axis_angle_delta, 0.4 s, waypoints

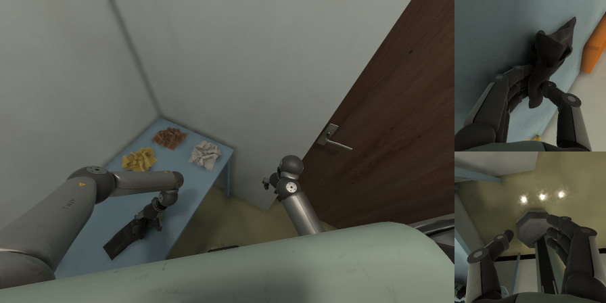R 381 -271 935, 2 0 -100, -65 -76 -1, 57, tips 0 -38 145, 23 36 147, 0 36 147, -23 36 147. L 375 352 821, -14 68 -72, -13 71 70, 10, tips 0 20 146, 23 -3 147, 0 -7 148, -23 -3 146. Base. Head -9 54. Camera 126 -11 1657, 57 -9 -81, -15 -99 0

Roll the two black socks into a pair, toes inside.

right position: 0.0 0.0 0.0; gripper: 5.7; thumb: 0.0 0.0 0.0; index: 0.0 0.1 0.0; middle: 0.0 0.0 0.0; ring: 0.0 0.0 0.0
left position: 0.0 0.1 0.3; rotation: -0.97 -0.15 0.16 3.2; gripper: 0.0; thumb: 0.0 -1.6 -0.5; index: 0.0 0.7 -0.3; middle: 0.0 0.9 -0.4; ring: 0.0 0.5 -0.3
base: 0.0 0.0 0.0
